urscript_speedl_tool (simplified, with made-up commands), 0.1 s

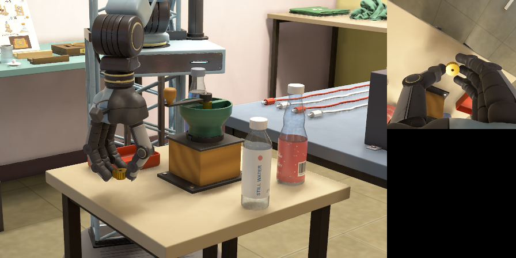R -145 438 1234, 0 100 0, -90 0 44, 27, tips 0 -24 175, 30 17 176, 0 26 179, -30 17 176. Camera 1318, 0 27 96, 100 -1 0

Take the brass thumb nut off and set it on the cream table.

speedl(in_tool([0.002, -0.001, 0.088, 0.00, 0.00, 0.00]), a=5)
rq_move(235)
set_thumb([0.000, 0.000, 0.000])
set_index([0.000, 0.000, 0.000])
set_middle([0.000, 0.000, 0.000])
set_ring([0.000, 0.000, 0.000])
